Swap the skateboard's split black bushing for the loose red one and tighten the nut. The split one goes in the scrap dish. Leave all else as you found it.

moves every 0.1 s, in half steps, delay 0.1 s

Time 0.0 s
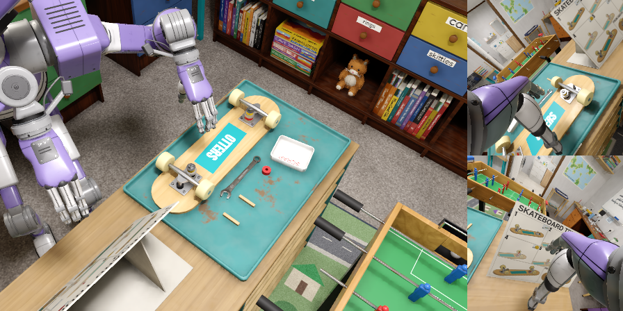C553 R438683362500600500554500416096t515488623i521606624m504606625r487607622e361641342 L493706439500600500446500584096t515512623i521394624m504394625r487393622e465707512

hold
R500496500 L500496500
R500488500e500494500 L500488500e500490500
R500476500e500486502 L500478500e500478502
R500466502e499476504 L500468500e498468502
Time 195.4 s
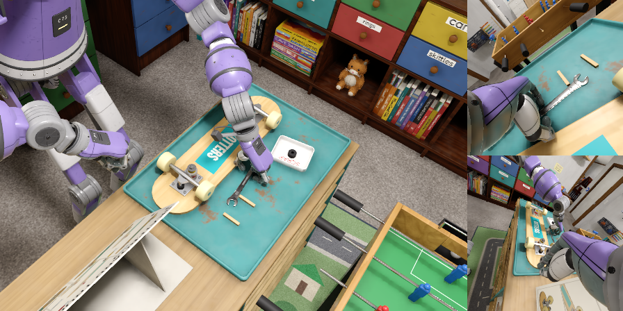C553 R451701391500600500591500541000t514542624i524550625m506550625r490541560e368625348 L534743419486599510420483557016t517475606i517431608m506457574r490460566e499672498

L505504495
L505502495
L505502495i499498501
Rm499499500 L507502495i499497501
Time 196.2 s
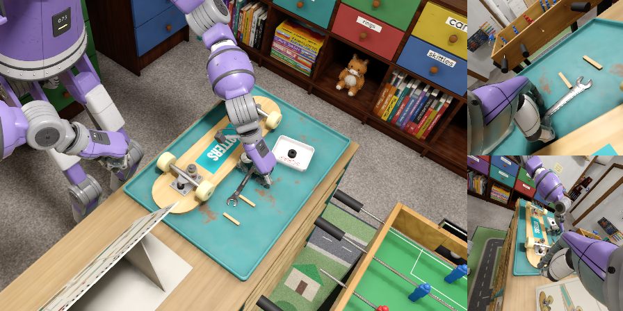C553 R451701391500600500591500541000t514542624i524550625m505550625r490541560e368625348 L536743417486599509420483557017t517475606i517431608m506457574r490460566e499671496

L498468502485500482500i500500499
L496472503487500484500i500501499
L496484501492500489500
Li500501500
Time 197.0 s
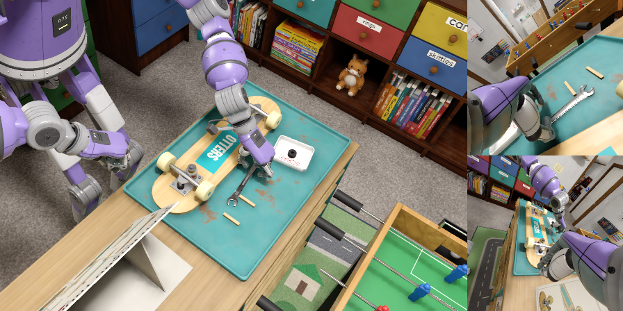C553 R451701391500600500591500541000t514542624i524550625m505550625r490541560e368625348 L536736417500600500419500558017t517476606i517430608m506457575r490460566e499672503

Rt499488501i501512502m500513502r500500503 L498464500500502500500t499510502i499490501
Rt499476501i501522501m501525501r500499505 L486440504500510500500t499509502
Rt500474500i501523500m501526500r500499505 L471426510500522500500
Ri499515499 L452422519500534500500
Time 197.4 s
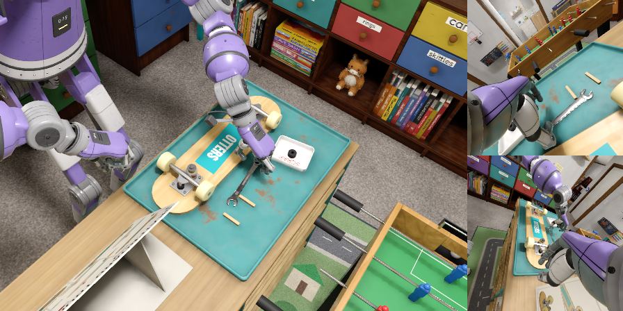C553 R451701391500600500591500541025t513526625i525565627m505568626r490540564e368625348 L534728417500600500422500562031t516485608i516421609m506456575r490460566e501670506

Ri499510499 L439430523500544500500
L431434526500550500500e523454557
L435440524500550502500
Rt501500501 L448454520500538502500
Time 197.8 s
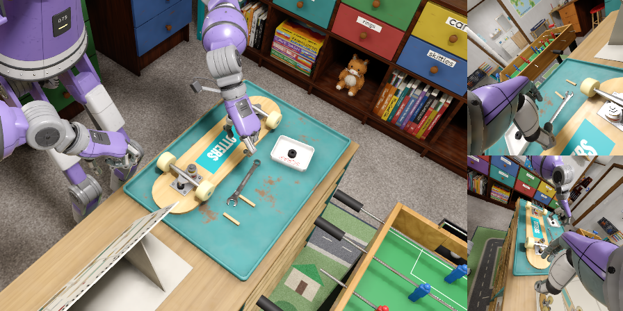C553 R451701391500600500591500541050t514514624i524578626m506579626r490540566e368625348 L522713422501600499444501583032t516486608i516421609m506456575r490460566e505663517

Ri500501500 L465470511500526502500
L481484507500514502500
hold
L498498500500502502500
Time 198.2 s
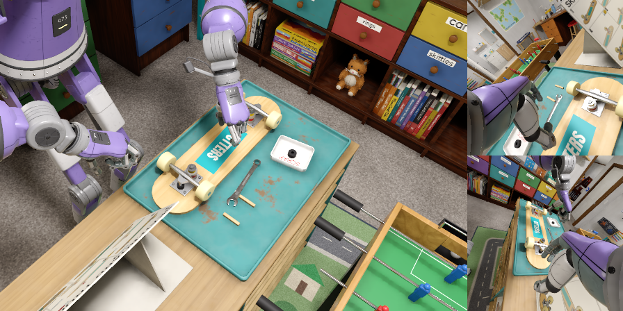C553 R451701391500600500591500541050t514514625i524579625m506580626r490540566e368625348 L516708425500600500458501591032t516486608i516421609m506456575r490460566e507658522

hold
hold
L500500500
hold
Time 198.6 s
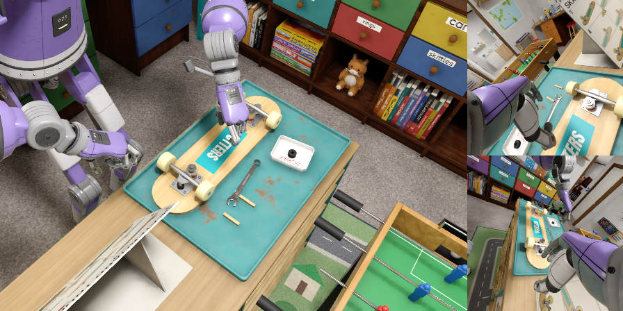C553 R451701391500600500591500541050t514514625i524579625m506580626r490540566e368625348 L515707425500600500459500591032t516486608i516421609m506456575r490460566e507657522

hold
hold
hold
hold
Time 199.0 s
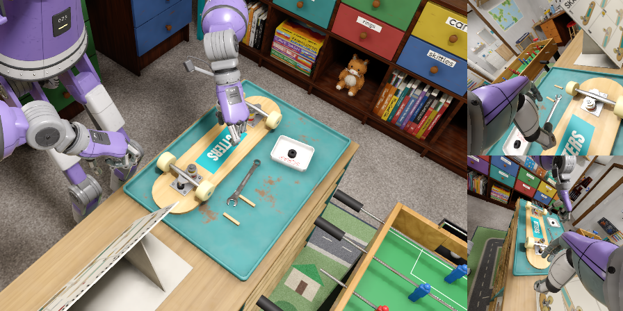C553 R451701391500600500591500541050t514514625i524579625m506580626r490540566e368625348 L515707425500600500459500591032t516486608i516421609m506456575r490460566e507657522

hold
hold
hold
hold
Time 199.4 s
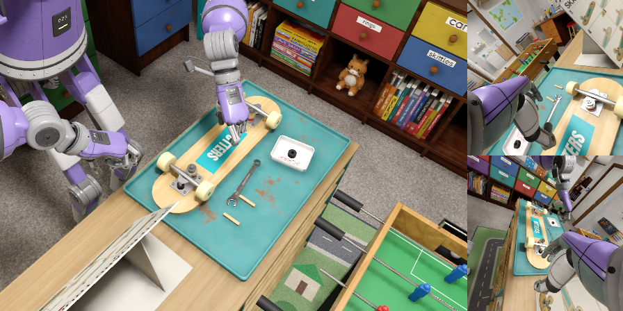C553 R451701391500600500591500541050t514514625i524579625m506580626r490540566e368625348 L515707425500600500459500591032t516486608i516421609m506456575r490460566e507657522

done
